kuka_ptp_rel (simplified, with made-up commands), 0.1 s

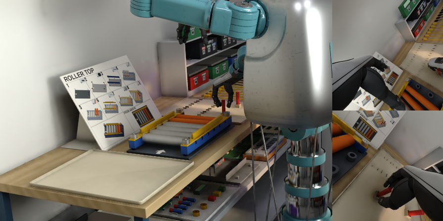R joints 25 18 -43 112 5 -83 38, 449 -85 54, 0 0 -100, 99 17 0, 30, tips 15 24 124, 21 69 125, 4 69 125. L joints 111 33 -86 128 72 -95 94, 412 89 336, 0 0 -100, -100 0 0, 96, tips 15 12 123, 21 -106 124, 4 -106 125. Torso joints 359. Base. Camera -1041 1469 623, 74 -62 -26, -66 -75 -8

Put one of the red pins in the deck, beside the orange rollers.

R: PTP_REL {A1 -0.04, A2 -0.01, A3 -0.03, A4 -0.02, A5 -0.05, A6 0.05, A7 0.02}
R: GRIP(27.6)
R: SET_thumb({thumb_x -0.1, thumb_y 2.0, thumb_z 0.0})
R: SET_index({index_x -0.4, index_y -2.6, index_z 0.0})
R: SET_middle({middle_x 0.0, middle_y -1.9, middle_z -0.1})
